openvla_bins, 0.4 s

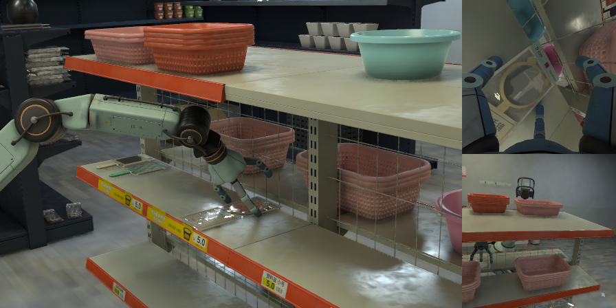R 48 102 1536, 53 65 54, 80 -19 -56, 127, tips 0 -72 146, 62 36 147, -61 37 147. Camera 534, -4 -97 -26

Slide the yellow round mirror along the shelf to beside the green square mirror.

126 131 127 128 128 128 174 128 139 128 115 121 128 140 121 128
